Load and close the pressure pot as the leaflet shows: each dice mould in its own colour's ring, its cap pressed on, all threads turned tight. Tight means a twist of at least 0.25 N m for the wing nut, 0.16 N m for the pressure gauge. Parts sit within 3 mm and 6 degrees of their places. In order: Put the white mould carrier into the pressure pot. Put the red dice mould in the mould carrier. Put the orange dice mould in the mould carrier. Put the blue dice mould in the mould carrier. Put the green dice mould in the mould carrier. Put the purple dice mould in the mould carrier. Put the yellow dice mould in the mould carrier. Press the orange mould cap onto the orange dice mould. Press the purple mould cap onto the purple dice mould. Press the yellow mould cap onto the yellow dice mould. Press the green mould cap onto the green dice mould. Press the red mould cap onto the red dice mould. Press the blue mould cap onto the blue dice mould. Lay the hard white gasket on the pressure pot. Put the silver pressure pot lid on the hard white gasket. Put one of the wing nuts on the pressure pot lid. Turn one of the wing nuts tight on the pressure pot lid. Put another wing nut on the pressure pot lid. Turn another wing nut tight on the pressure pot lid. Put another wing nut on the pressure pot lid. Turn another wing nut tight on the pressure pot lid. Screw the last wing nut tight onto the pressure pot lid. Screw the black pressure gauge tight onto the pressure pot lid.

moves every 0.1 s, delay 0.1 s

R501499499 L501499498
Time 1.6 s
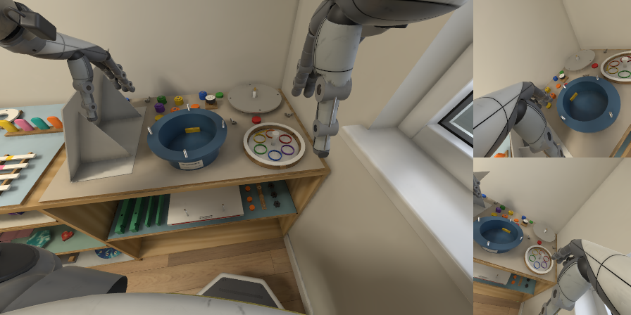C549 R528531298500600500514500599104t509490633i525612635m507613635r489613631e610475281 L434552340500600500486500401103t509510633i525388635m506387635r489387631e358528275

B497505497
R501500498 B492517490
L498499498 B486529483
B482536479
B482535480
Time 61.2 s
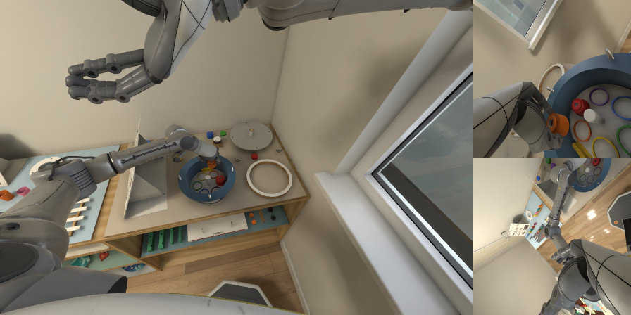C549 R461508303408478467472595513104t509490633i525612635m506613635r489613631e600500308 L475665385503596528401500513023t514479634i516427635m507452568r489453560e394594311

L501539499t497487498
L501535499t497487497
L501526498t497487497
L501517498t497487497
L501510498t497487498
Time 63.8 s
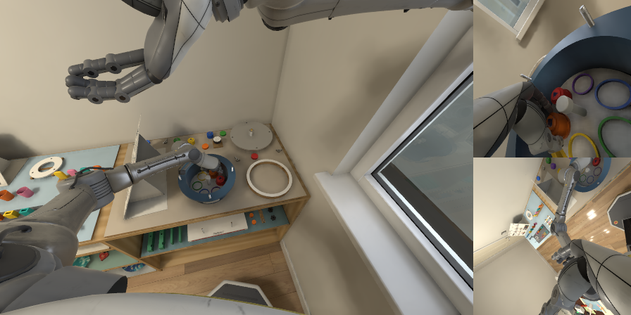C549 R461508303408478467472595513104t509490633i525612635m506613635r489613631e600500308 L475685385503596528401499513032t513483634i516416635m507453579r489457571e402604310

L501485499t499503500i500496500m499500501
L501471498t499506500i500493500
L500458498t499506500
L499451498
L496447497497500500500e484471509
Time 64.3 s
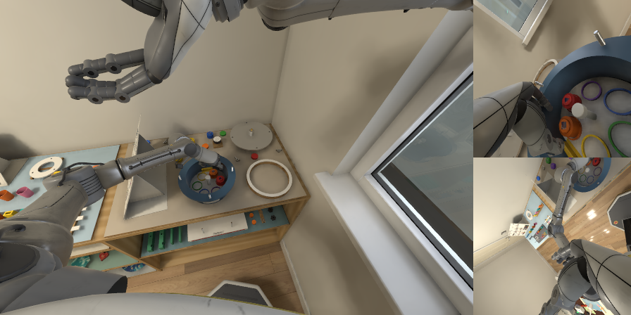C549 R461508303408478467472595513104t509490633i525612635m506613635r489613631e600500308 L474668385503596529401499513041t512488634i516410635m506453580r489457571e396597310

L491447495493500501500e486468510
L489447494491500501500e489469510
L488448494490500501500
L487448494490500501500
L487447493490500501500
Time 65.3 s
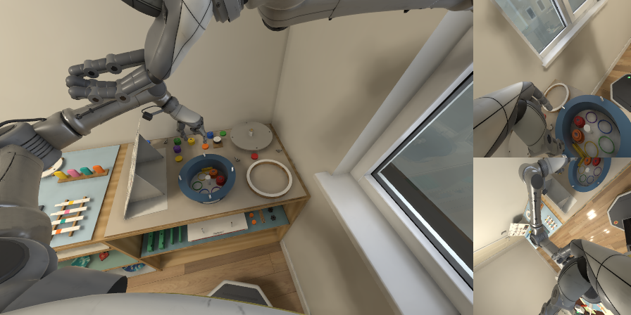C549 R461508303408478467472595513104t509490633i525612635m506613635r489613631e600500308 L462619379500600502401500513041t512489634i516410635m506453580r489457571e384569316

hold
hold
hold
B501501504
B505506516
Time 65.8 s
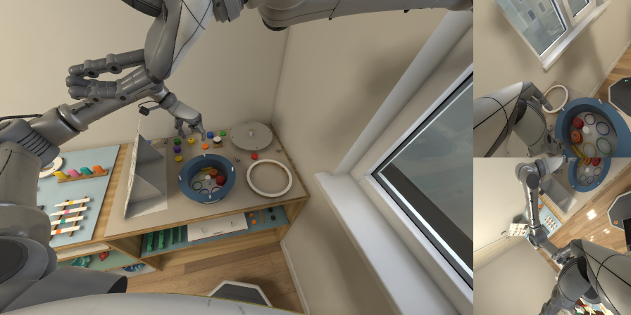C549 R461508303408478467472595513104t509490633i525612635m506613635r489613631e600500308 L461617379500600500401500513041t512489634i516410635m506453580r489457571e384567316

B509512532
B513518548
B516522559
B518524564
B517524564
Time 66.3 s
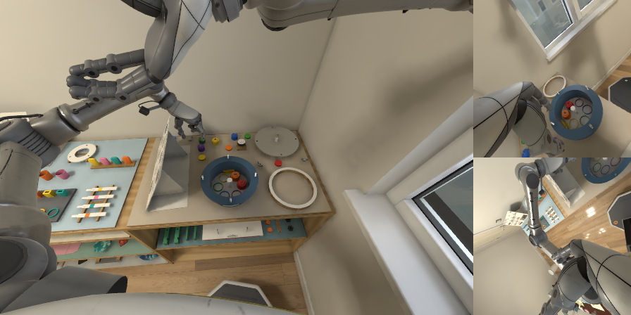C549 R461509303408478467472595513104t509490633i525612635m506613635r489613631e603500305 L461617379500600500401500513041t512489634i516410635m506453580r489457571e387567318

B516522560
B513518550
B510514537
B505507520
B504503511
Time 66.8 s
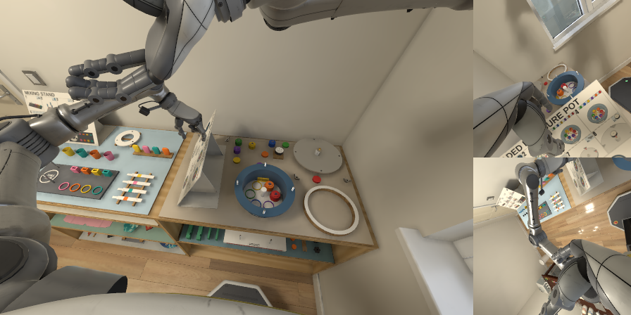C549 R462509302408478467473595513104t509490633i525612635m506613635r489613631e603500307 L462617378501600500401501513041t512489634i516410635m506453580r489457571e386567315

B507504517
B513508533
B518512548
B523515559
B525517564
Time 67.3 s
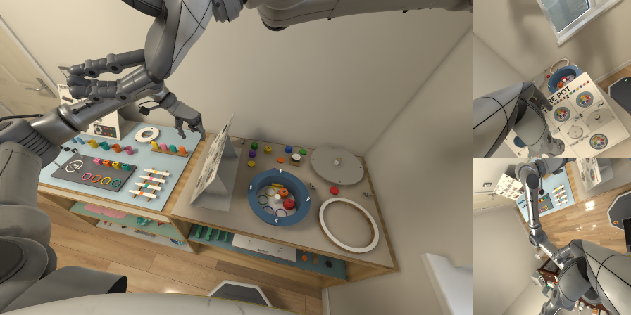C549 R461508303408478467472595513104t509490633i525612635m506613635r489613631e601500306 L461616380499600501401499513041t512489634i516409635m506453580r489457571e385568318

B524517565
B522515560
B519512549
B513509535
B507505519
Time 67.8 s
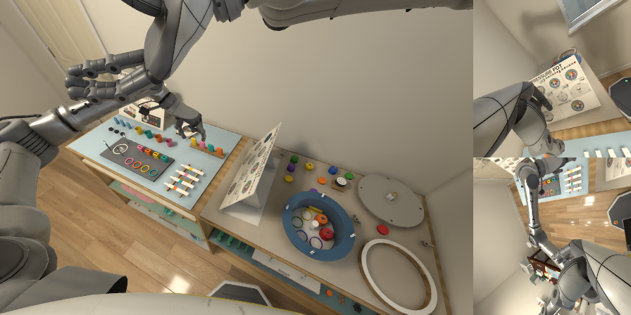C549 R461508302408478467472595513104t509490633i525612635m506613635r489613631e603499305 L462617378500600500401500513041t512489634i516410635m506453580r489457571e387567316

hold
hold
hold
hold
L499500500
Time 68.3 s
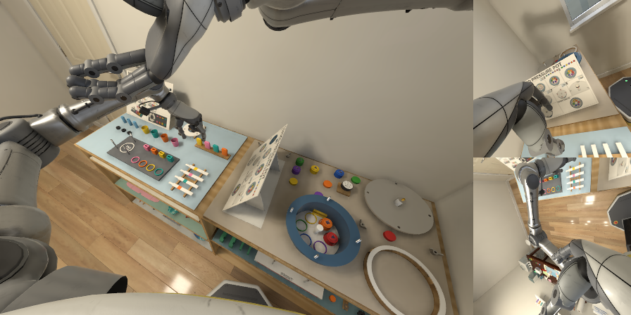C549 R461508302408478467472595513104t509490633i525612635m506613635r489613631e600500308 L461616379500600500401500513041t512489634i516409635m506453580r489457571e384567316

hold
hold
hold
hold
R502499498
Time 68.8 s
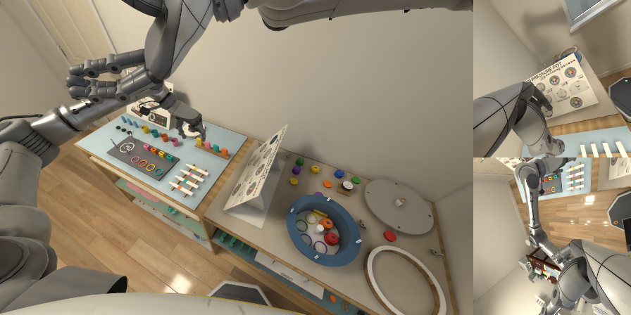C549 R461508303408478467472595513104t509490633i525612635m506613635r489613631e601500308 L462617379500600500401500513041t512489634i516409635m506453580r489457571e384567316

R501499502497502501500
R500500508491505502500
R501501515485509503500
R503501521480512505500e506520507
R506503527474515506500e508527509
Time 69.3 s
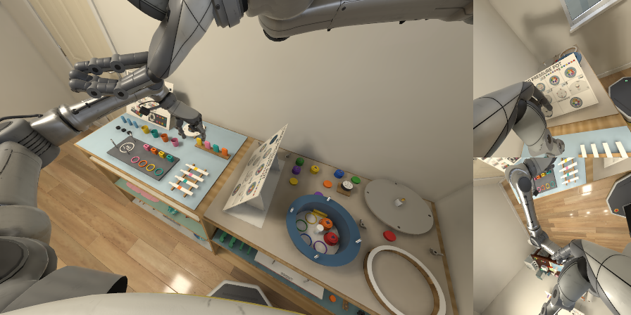C549 R461508309406470481470595500104t509490633i525612635m506613635r489613631e601502309 L462617379500600500401500513041t512489634i516409635m506453580r489457571e385567316

R509506533468518508500e509531509
R511509538463519510500e510533508
R514514542458520512500e511539508
R518520545454522513500e511543508
R523526547450522515500e511545505
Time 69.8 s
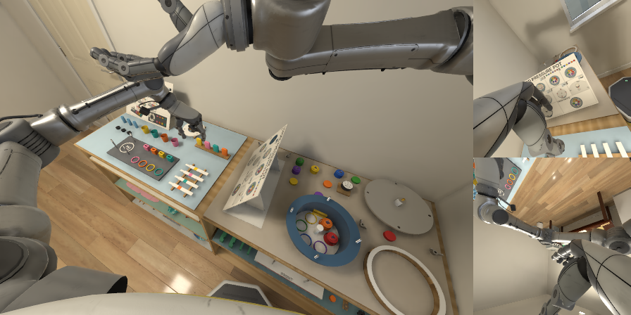C549 R466514332416461538446571455104t509490633i525612635m506613635r489613631e606518313 L462617379500600500401500513041t512489634i516409635m506453580r489457571e384567316

R527533547447522518500e514546502
R531539544446523521500e513550500
R533545540446523524500e513551498
R535550535446523526500e512551494
R535553529448523528500e510550492
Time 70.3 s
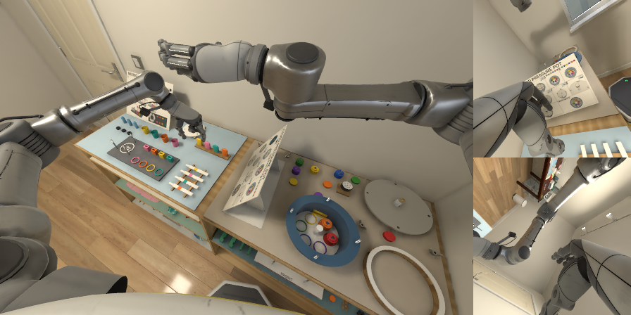C549 R483537359453506588412487453104t509490633i525612635m506613635r489613631e613542313 L462618379500600500401500513041t512489634i516410635m506453580r489457571e384568316

R535555524451523529500e511548489
R535554519454523530500e510544487
R535553513458523530500e509541485
R533551509463524528500e508538485
R531547505468523526500e506534485
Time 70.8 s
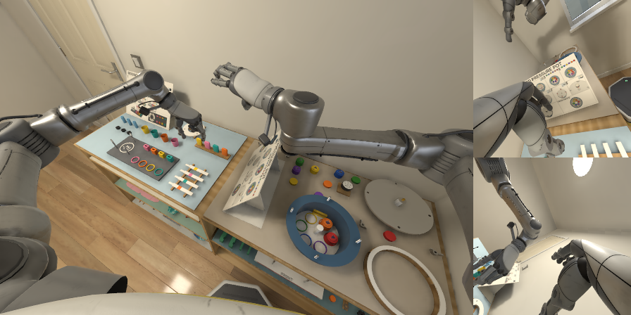C549 R503569371468561572435431530104t509490633i525612635m506613635r489613631e619566306 L461617379500600500401500513041t512489634i516410635m506453580r489457571e384567316

R528543502472521524500e505530485
R525538500476520521500e505526486
R521532498481518518500e502521489
R517525497486514514500e503516490
R513518497489510510500e501511493
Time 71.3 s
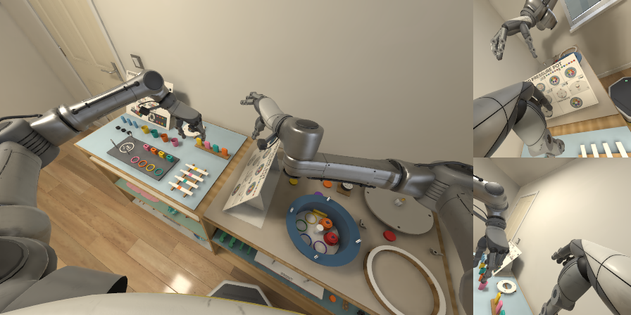C549 R516591371462576552484439578104t509490633i525612635m506613635r489613631e622581298 L461617379500600500401500513041t512489634i516410635m506453580r489457571e384567316

R508511498493507506500e501507496
R504505498e499503499
R501501498500501500500e499500501
hold
R500499499500500500500
